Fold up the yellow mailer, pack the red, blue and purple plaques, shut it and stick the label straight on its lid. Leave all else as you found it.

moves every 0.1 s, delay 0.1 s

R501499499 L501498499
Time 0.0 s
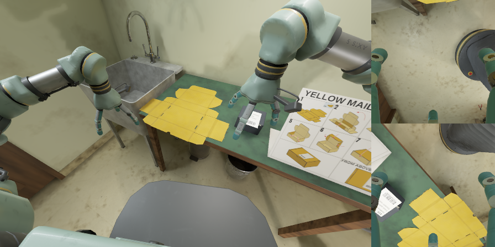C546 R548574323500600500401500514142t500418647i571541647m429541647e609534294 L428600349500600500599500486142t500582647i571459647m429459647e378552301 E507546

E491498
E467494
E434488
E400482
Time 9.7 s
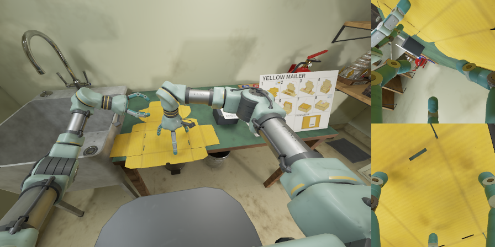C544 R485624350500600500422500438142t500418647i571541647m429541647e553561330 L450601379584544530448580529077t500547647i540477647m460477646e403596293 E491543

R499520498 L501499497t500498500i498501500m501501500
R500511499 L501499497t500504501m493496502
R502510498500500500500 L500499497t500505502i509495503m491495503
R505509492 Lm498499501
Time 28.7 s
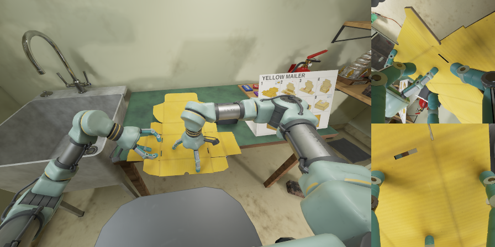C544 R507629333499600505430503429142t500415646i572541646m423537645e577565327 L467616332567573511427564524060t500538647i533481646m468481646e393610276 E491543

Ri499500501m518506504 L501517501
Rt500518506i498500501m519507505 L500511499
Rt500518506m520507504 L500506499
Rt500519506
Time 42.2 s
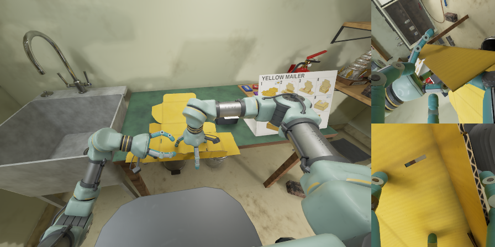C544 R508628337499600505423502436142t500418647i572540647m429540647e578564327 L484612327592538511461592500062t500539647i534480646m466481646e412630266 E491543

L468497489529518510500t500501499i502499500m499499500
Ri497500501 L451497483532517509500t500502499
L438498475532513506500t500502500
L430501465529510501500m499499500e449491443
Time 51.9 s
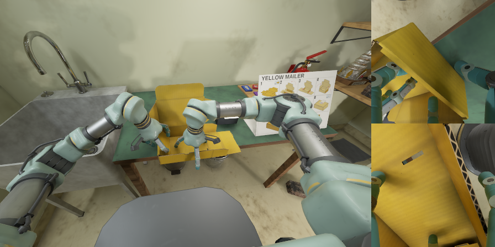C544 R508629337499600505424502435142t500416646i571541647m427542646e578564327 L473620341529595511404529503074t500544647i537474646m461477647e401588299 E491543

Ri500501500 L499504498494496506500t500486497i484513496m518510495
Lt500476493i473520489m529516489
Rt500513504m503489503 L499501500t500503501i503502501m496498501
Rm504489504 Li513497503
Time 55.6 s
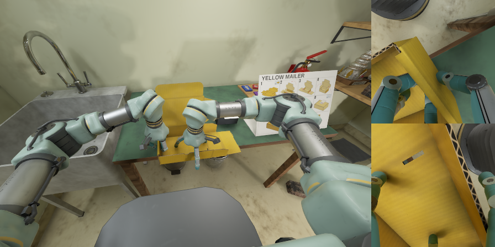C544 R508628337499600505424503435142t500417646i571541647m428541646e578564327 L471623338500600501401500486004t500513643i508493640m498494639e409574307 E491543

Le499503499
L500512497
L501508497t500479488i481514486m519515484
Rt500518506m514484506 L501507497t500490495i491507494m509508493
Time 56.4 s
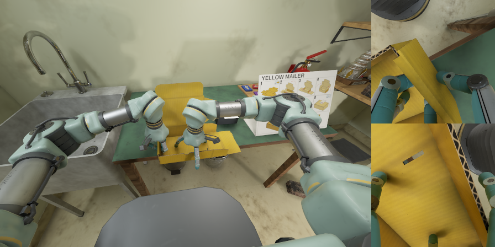C544 R508628337499600505424503435142t500417647i570541647m428541646e578563327 L471624337500600500401500486008t500514643i509491641m496492640e408573307 E491543

hold
L500493500
Ri499499501m515483506 L500484500m500500499
Rt500517505i498499501 L500469501t500502500i501500500m499500500
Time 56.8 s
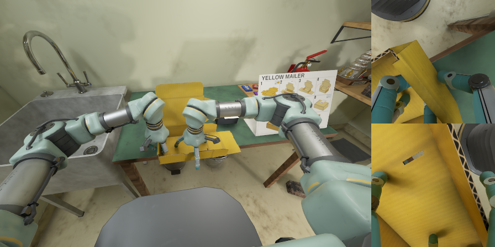C544 R508628337499600505424503435142t500417647i572542646m428542646e578563327 L471625337500600500401500486010t500515643i510491641m495491640e408574307 E491543

L500456501t500501499i499501499m500501499
L497451501t500508501i508497502m490497503
L493454501t500509503i513496504m484495505
L489471501t500509503i514496505m483495505
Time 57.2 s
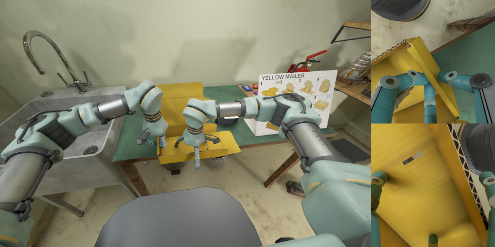C544 R508628337499600505424503435142t500417647i571541646m428541646e578563327 L471613337500600500401500486014t500518643i511490641m493490641e408565308 E491543

Rm516483506 L488491501i508497504m489497504
L490508501t500503501m495499502
L494517501m498500501
Rt500516504 L498517500t500501501
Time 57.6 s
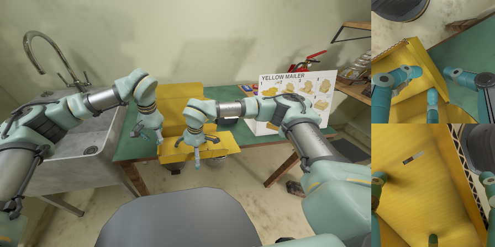C544 R508628337499600505424503435142t500417647i571541646m429541646e578563327 L467607337500600500401500486038t500527646i524486646m477486646e405561307 E491543

Ri498499501 L500514500m499500500
Rm516482506 L500511500
Li501499501
Lm499499501
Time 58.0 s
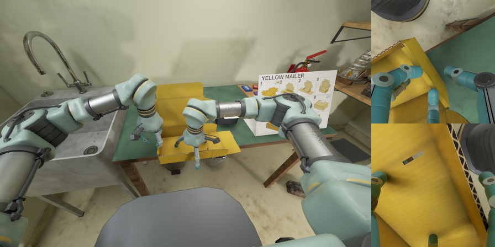C544 R508628337499600505424503435142t500417646i571541647m428541646e578564328 L467610337501600501401501486039t500528647i524487646m476487646e405563307 E491543

hold
Lm499499502
Rt500517505
Li501498502
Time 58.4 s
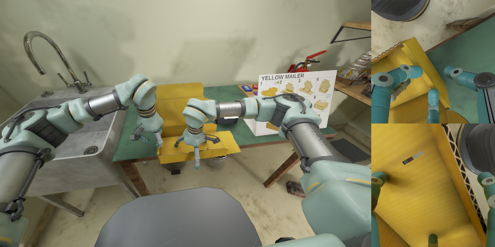C544 R508628337499600505424502435142t500417646i570540647m428541646e578564328 L467610338501600501401501486039t500528647i524487645m476487645e405564307 E491543

Rm517482506 L498506500t500501500i502497502m497498502
Ri500501499 L498498499i502497503m497497502
Ri501501499 L496488499t500503500i504496503m495496502
L493475499501503498500i505497502m494497502
L489465499504507494500t500504500i505498500m495498500
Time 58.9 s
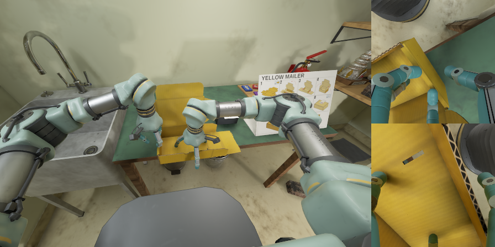C544 R508628337499600505424502435142t500417646i570541647m429541646e578564327 L466609337501600500401501486043t500529647i525485647m475484647e404563307 E491543

L482467500508515486500i502500499m498500499
L476476502511523480500t500503500i502500499m499500499
L471484504514528475500t500502500
L469488505515530473500t500503500i502499499m498499500
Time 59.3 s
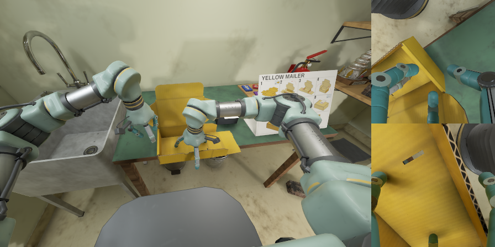C544 R508628337499600505424502435142t500417646i570541646m429541646e578564327 L462599337513599506401513500051t500533647i529483647m471483647e395561302 E491543

L469489506516530473500t500503500
L470491507517530473500t500504500i503498500m496498500
Rt500518505 L475496511520528475500
Rt500518506 L480502514524526475500t500504500i504498500m496498500
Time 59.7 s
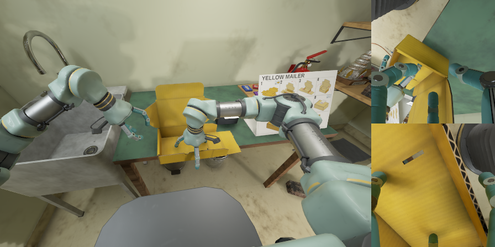C544 R508628337499600505424502436142t500417646i570541646m429541647e579564327 L453595339546588512416539537056t500537647i531482646m469482647e380570288 E491543

L485506518528524476500
Rm516482506 L488510521530522476500t500503500i504498500m497498500
L490511523531521477500t500502500
L495511523529519478500t500505500i505497500m495497500
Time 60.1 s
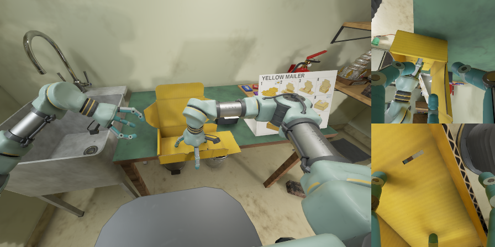C544 R508628337499600505424502436142t500417647i570541646m429541647e579564327 L448596345572567517443544570065t500541647i535480647m465480647e375582278 E491543

L507509520524516482500m496498500
Rt500517505 L520507516518511487500
L533504509511506492500i501499500
Rm516482506 L537501501
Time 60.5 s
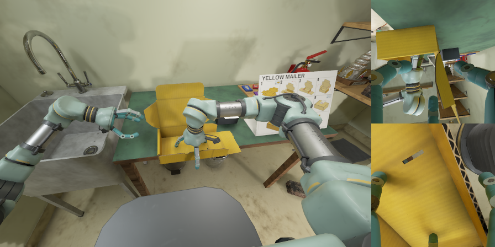C544 R508628337499600505423502436142t500417647i570541646m429541647e579564327 L449599351588544517467531589074t500545647i539478647m461478647e379592277 E491543

L531499488503500499500e508515498
L521499477503499500500
L514500470504498500500
Rm515481506 L512500468505497499500
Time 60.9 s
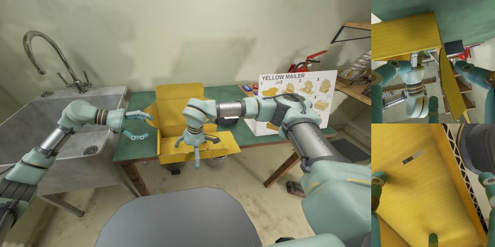C544 R508628337499600505424502436142t500417647i570541646m429541647e578564327 L459599349590540518470527591075t500545647i539477647m461478647e382597277 E491543

L515501470507495499500
Rt500516504m515482506 L521502473508495498500
L527501479510494499500
L533500486511493499500
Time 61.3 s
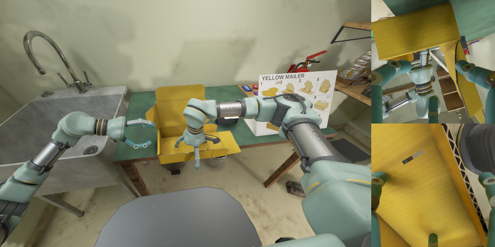C544 R508628337499600505424502436142t500417647i570541646m429541647e579564327 L463600339589538525465521591076t500547647i539477647m461478647e379602268 E491543

Rt500516505 L538498497513492500500t500497500
L541497507515490502500
L540498518517489504500
L537500525517488506500t500497500
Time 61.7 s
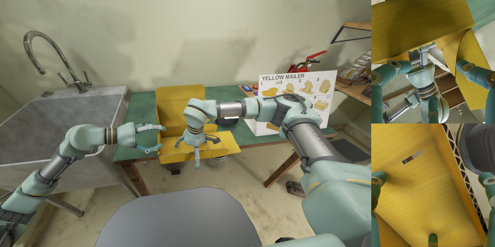C544 R508628337499600505424502436142t500417646i570541646m429541647e579564327 L474600337586534538457508590076t500547647i539477647m461478647e382608266 E491543

L530502531515489507500
L522503532512490507500
L514504529509492506500
L508504522506495504500t500501500
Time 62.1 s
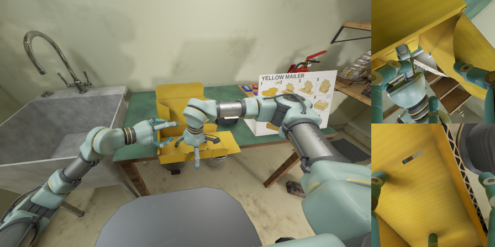C544 R508628337499600505424502435142t500417646i570541646m429541647e578564327 L484600346578531554446490584073t500543647i539477647m461478647e392613273 E491543

Rm515483505 L504502513
L501500504t500503500
L498498493498502499500t500504500
Rt500517505 L493497483494505496500t500505500
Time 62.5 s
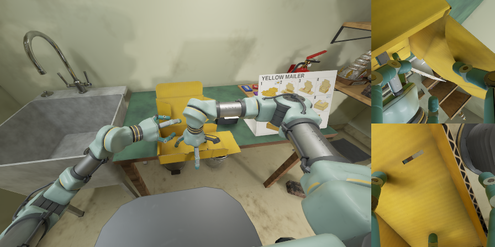C544 R508628337499600505424502435142t500417646i570541646m429541647e578564327 L486601352575531559443484580072t500542646i539477647m461478647e395614275 E491543

L484495472489509494500
L474495465485512492500t500504500
L461496465482514492500
Rm514483505 L452498470482514493500
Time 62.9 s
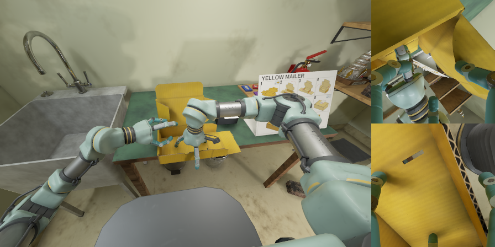C544 R508628337499600505424502435142t500417646i570541646m429541647e578564327 L481600344580532550449495586075t500546646i539477647m461478647e389612271 E491543

L451499479485511495500t500500501
L458499487489508497500t500498501
L473499494t500498500
hold
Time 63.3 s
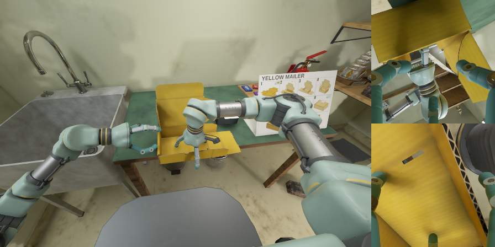C544 R508628337499600505424502436142t500417646i570541646m429541647e579564327 L467600336588534534460513591076t500547647i539477647m461478647e378605262 E491543

hold
hold
hold
Rm514484506
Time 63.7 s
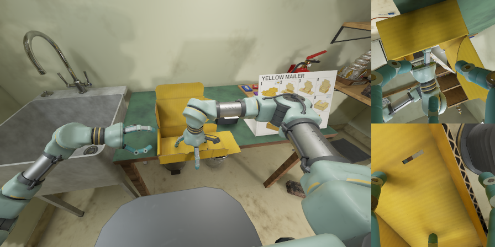C544 R508628337499600505424502435142t500417646i570541646m429541647e578564327 L463600335589534531462515591075t500546646i539477647m461478647e376603261 E491543

hold
L501501500
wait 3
R500512498494501498500t500514504i500499500m512487504 L491494494494498503500t500501500i501500500m499499500
R496510499493502498500t500513504m510489504 L479489487487494506500
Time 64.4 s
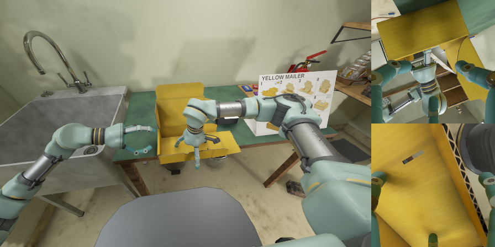C544 R508628337499600505424502435142t500417646i570541646m429541647e579564327 L463600335589534531462515591075t500546646i539477647m461478647e376604261 E491543

R488508499492503498500 L463481478478490509500
R478506498492503498500t500514504 L452477473472487511500
R465507495t500514504m507490503 L453480472472486512500
R455509492m502495501 L461487475476486511500
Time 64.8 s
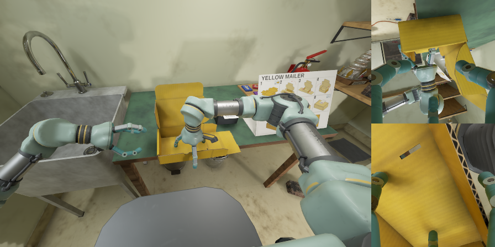C544 R505627337498600502422499437140t500420647i570540646m437535649e575564328 L453596329582548531452529583076t500546646i540477647m460477647e367593257 E491543

R448509489m501499500 L472495480481487510500
R445510488t500508502m498501500 L479499484485488509500
R444510487m498507499 L482502486487489508500
R445510487496498498500t500506501m498509499 L483503486488490508500t500502500i502499500m498499500
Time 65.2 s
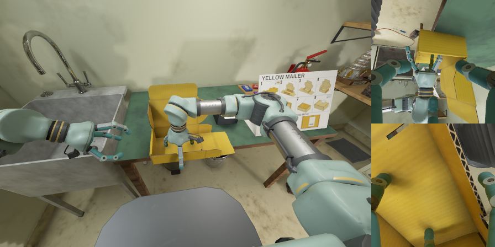C544 R490627336498600500421499439137t500423648i570540646m435528649e561564330 L442593322571564529437541566077t500546646i540477647m460477647e361582252 E491543

R453509488t500506501m499510499 L484503486489489508500
R464507490t500506501m500509499 L484503486489489509500t500501500m499499500
R478498493t500506502m500506500 L486503487489489509500
R489486495m502506500 L489503488488489509500
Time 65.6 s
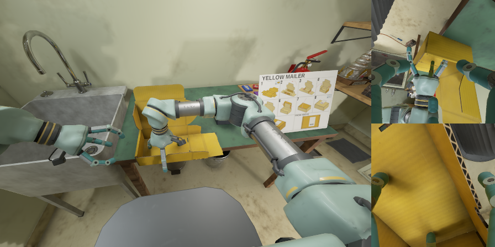C544 R475628333500600500421499439142t500419646i570540646m429537647e545565330 L436595317561574528425542552080t500548646i541477647m459476647e359576249 E491543

R496466497m503505500 L497504490488489510500
R500448498t500501501m502502500 L505504492489488511500
R505440498499499501500t500495499m500499500 L512505494489488512500
R511444498500498503500t500497498i497499500m501497500 L515505497489487513500
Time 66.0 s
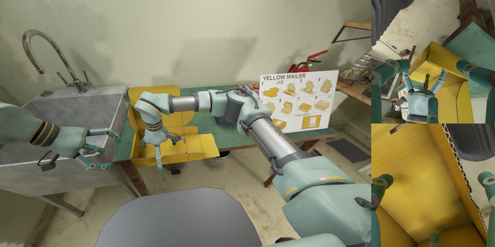C544 R472620331500600497422498438142t500425649i570540646m431543647e542559330 L433597313549584524415539536080t500548646i542476647m459476647e360573252 E491543

R519458499500497506500t500504500i490495503m508493503 L516505498489487513500
R526473499501496509500t500501499i497499500m501498500 L517505499489487513500
R531485499501495511500t500506501i491495502m508494502 L517505499489487513500
R534490499501495513500t500518502i476486503m524486503 L519505501489487513500
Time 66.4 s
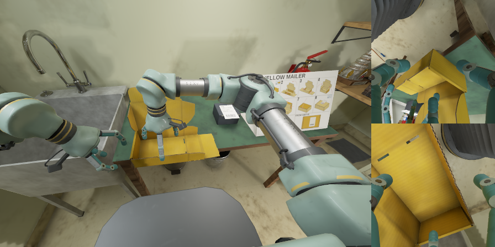C544 R476605331495600497424495436133t500425648i564537648m435538648e550551330 L437599313533592519406530519080t500548646i542476647m459476647e365572265 E491543

R534491499500494513500t500502499i499499499m501499499 L522506506489488513500
R534491499500494513500t500499499i500500499m499501499 L526506511489488513500
R534491499501494512500t500512500i484491499m515491499 L530506515489488514500
R534493499501495512500t500501499i502501498m497501498 L531505517490488514500
